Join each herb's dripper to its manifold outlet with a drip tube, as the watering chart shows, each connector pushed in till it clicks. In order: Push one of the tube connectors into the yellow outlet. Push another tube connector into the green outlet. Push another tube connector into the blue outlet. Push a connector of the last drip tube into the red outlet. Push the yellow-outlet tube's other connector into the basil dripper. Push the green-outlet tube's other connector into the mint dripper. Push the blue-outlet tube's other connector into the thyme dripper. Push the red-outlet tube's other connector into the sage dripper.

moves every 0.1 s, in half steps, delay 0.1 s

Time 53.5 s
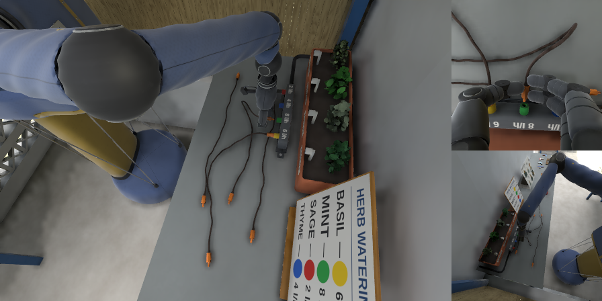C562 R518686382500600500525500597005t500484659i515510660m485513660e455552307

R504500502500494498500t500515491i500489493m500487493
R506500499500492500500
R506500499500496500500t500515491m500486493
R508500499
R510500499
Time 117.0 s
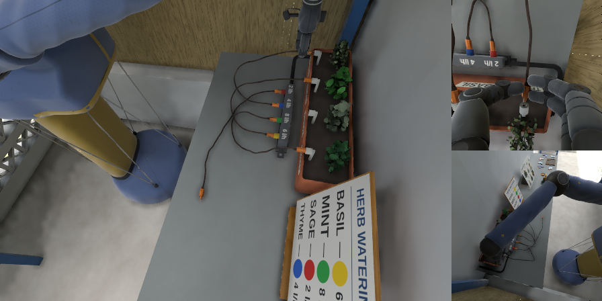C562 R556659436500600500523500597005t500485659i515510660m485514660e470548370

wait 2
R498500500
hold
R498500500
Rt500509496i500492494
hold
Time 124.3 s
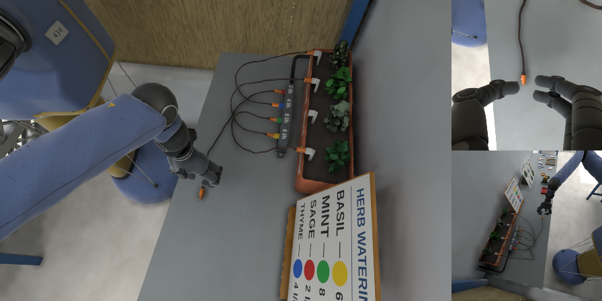C562 R460675316502600500597498476024t500476658i515523660m485522660e386561242

R496514498e506498503
hold
hold
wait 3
R498500504
hold
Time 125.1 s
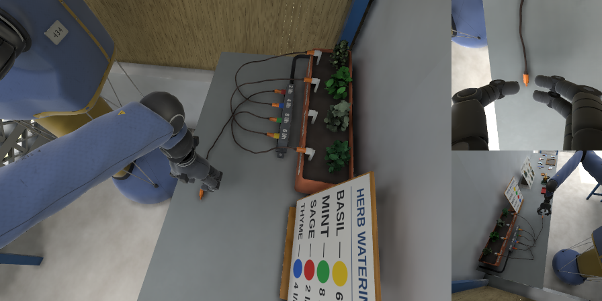C562 R459677316500600500597500475024t500476658i515523660m485522660e387560242

hold
hold
R496516500500494500500
R494534501500488500500
R494550499500486500500
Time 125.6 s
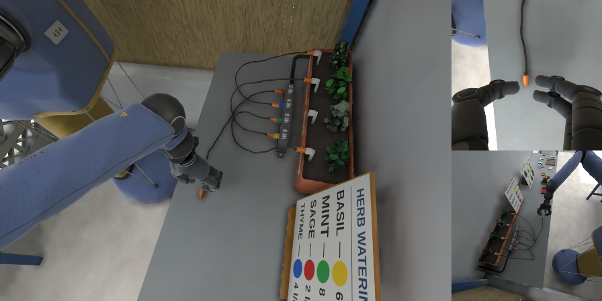C562 R459681316500600500598501479024t500476658i515523660m485522660e388562242

R496558498500486500500
R496556500500490498500
R496546500t500504500i500496500m500496500e506514501
R498530502500498498500t500505500i500495500m500495500e509506505
R498518502i500495500m500495500
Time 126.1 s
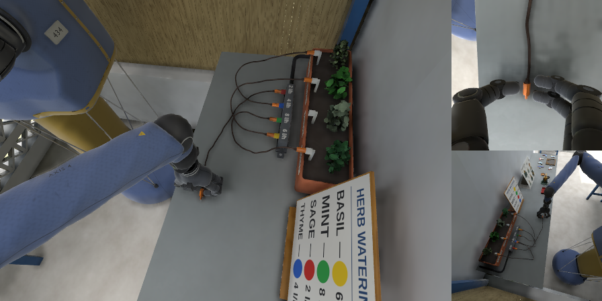C562 R458694315500600500599500487018t500479658i515520660m485519660e391567243

R498508502500500500500t500503500i500495500m500495500
Rt500503500i500495500m500495500
Rt500503500i500495500m500495500
Rt500503500i500495500m500495500
Rt500499500i500495500m500501500
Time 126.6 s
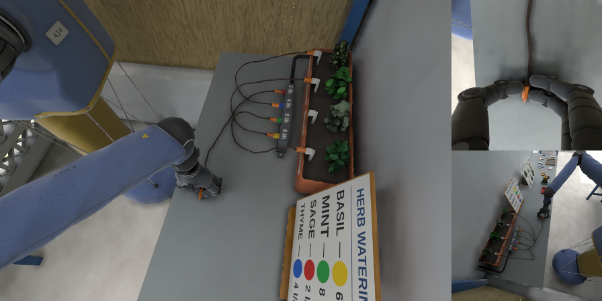C562 R458695315500600500599500487007t500483659i515512660m485513660e391567243

Ri500495500m500501500
Ri500495500
Ri500495500
Ri500494500
Rt500503499i500498499m500498499
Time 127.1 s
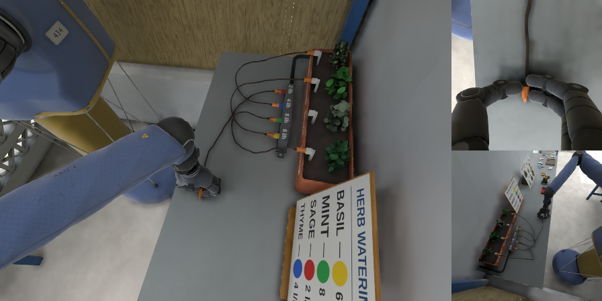C562 R458695315500600500599500487007t500481659i515507661m485514660e391567243

Rt500507497i500496497m500495498
Rt500511495i500494495m500492496
Rt500511495i500492495m500492496
Rm500492496
R498498502i500491494
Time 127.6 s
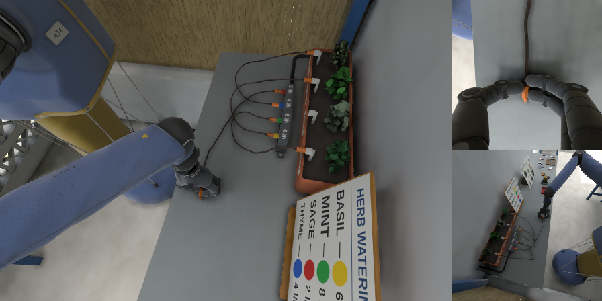C562 R458695315500600500599500487005t500483659i515508661m485513660e391567243

R498482502t500511494
R500460504498498496500m500491496
R507430511496492486500
R514404518493486479500e471466493
R519396524489480471500e475460497
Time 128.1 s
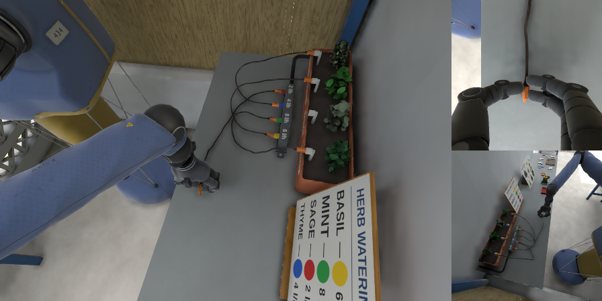C562 R460681317509600498599491493005t500483659i515508661m485513660e386562242

R526396531486476465500e482464500
R531402537481472462500e492466503
R535410542479468462500e505466509
R538418550477468462500e522464518
R541424556476466465500e535462524
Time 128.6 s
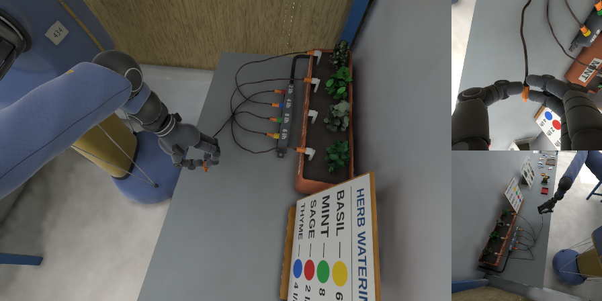C562 R470654327544589488589460523005t500483659i515508661m485513660e386552244

R546432565474464469500e552460532
R551444573475462473500e563462543
R558460578474460483500
R566474583475458493500
R574490582479460507500e573480554
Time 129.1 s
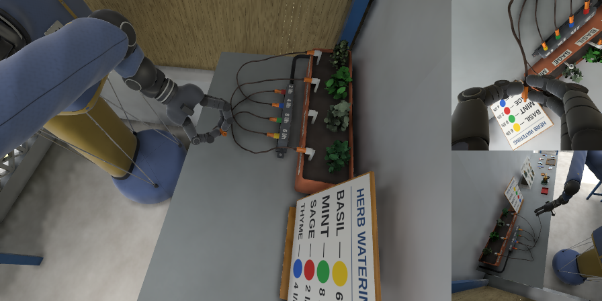C562 R486640346564576489564455562005t500483659i515508661m485513660e405542256

R577502575480462518500e571482556
R584512566483462528500e567488556
R587520558486464536500e567494558
R592522547489464544500e572496566
R593526539491466545500e577500575
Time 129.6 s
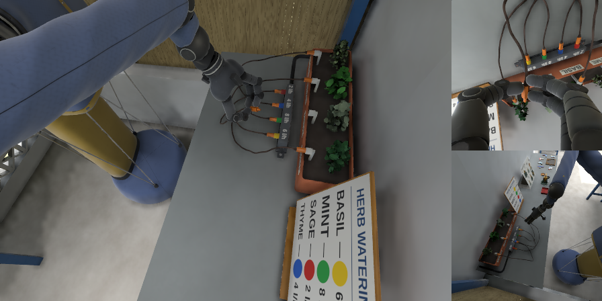C562 R509645363542591496547483587005t500483659i515508661m485513660e426537275

R596532531495470545500e583506587
R596538525497472545500e589514602
R591542517499476540500e585522605
R584544510500482532500e576528600
R559536503500490518500
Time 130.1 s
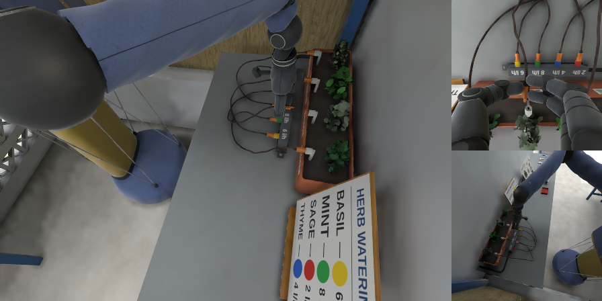C562 R534655369504600500527499596005t500483659i515508661m485513660e449541301

R532526500499496506500
R512512497
R502502500
hold
hold
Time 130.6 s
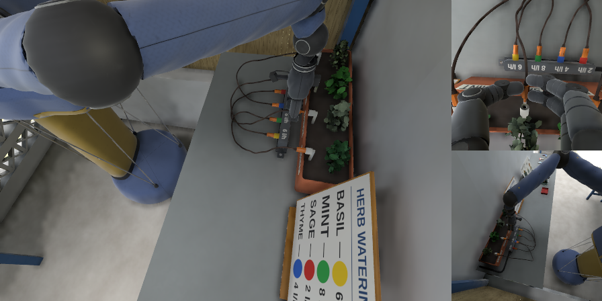C562 R538659368501600500525500597005t500483659i515508661m485513660e453544306

R500500502500498498500t500512493i500489493m500490495
R502502500500496498500t500515492i500487492m500488494
R504502498500496498500t500515491m500488493
R508500497i500486491m500487493
R510500499500498500500t500515491
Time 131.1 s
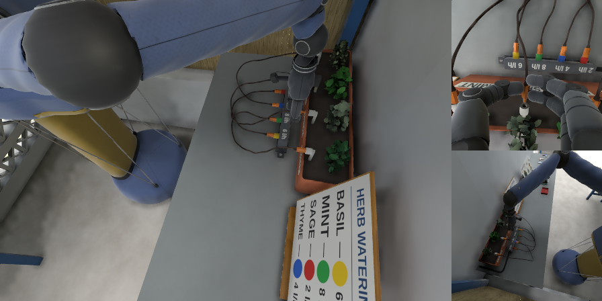C562 R540659367502600500523500597004t500484659i515508662m485513660e452544306

R510500499
R508500499
R508498499
R508498501
R510498501
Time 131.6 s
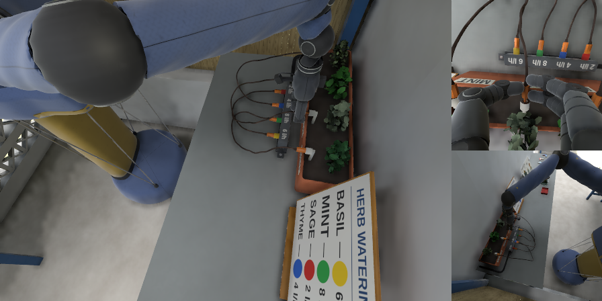C562 R542659367501600500522500597004t500484659i515508662m485513661e454545308

R512498499
R512500499
R514498498
R516498498
hold
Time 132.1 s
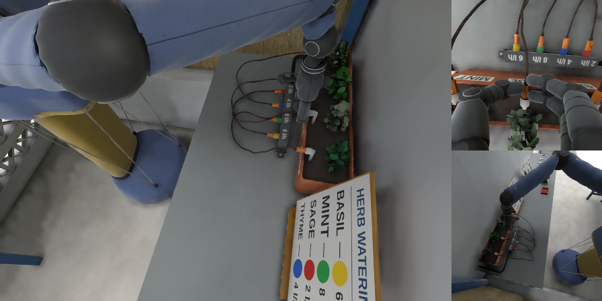C562 R545659366501600500522500597004t500484659i515508662m485513661e455545309

R508498499
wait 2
R502498500
R496498502
R494498503
hold
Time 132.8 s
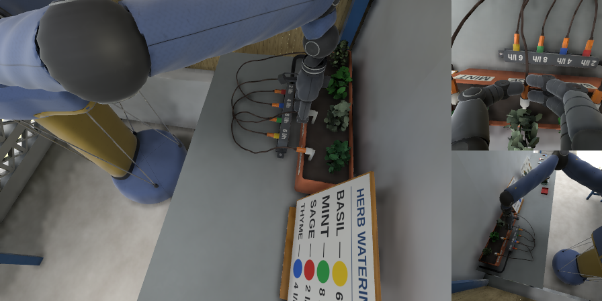C562 R545659366502600500523500597004t500484659i515508662m485513661e454545309

hold
Rt500514492i500488492m500489494
R496500502t500505496i500498495m500497496
Rt500496499i500510498m500506499
Rt500492500i500511498m500509499
Rt500491501i500514500m500510501
Rt500495501i500508501m500506501
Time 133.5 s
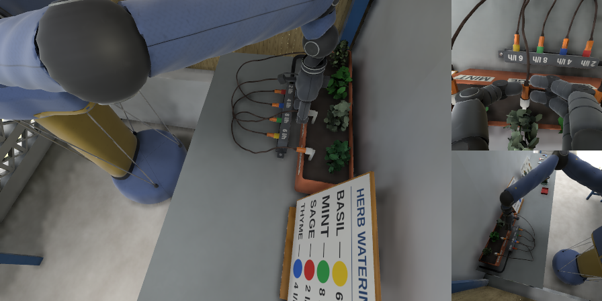C562 R544659366502600500522500597020t500477658i515519659m485521660e454545309

hold
hold
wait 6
R489482505500500498500
R473464507499500494500e482474480
R441448513500500484500e455462443
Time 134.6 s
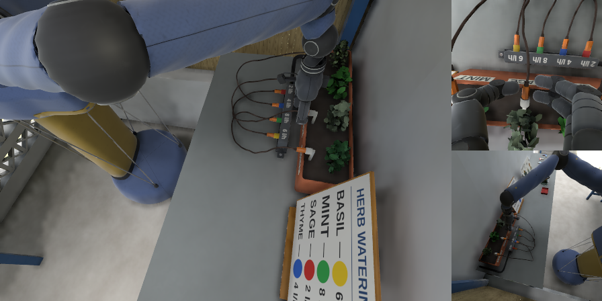C562 R543657367503600500522500597025t500476659i515523660m485523660e452542306

R412442523501500476500t500497500i500504500m500503500e433462413
R392442525502500470500t500488500i500512500m500512500e424470404
R384450528504500465500t500486506i500516508m500516508e423476410
R380460528504498463500t500486509i500514509m500514509e426480420
R377462531503498461500e431482432
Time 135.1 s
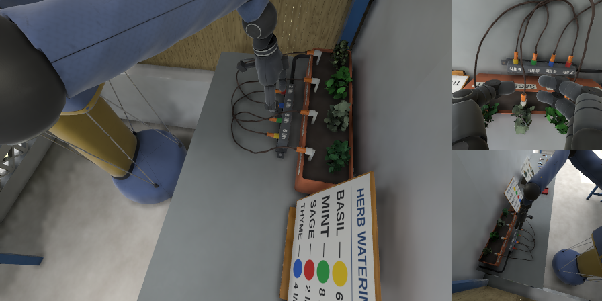C562 R518642372530595500522493597049t500464662i515535665m485536665e432533283

R383468530504500463500e446484450
R394474525504500467500t500497502e460484470
R422482519501498478500t500499500e478488484
R449490514500498486500t500501499e491494495
R477498509501500494500t500501499
